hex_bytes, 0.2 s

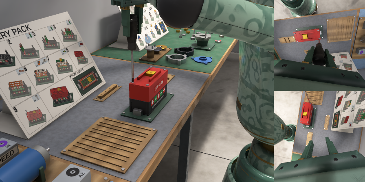R -22 179 1131, -3 91 -42, -100 0 7, 42. L -13 208 844, -1 100 0, -71 -1 -70, 33. Base. Camera 467, 0 42 91, 100 0 0

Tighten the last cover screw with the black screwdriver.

8008008008008008009F38018007A77FD7EC7E9C95800800800
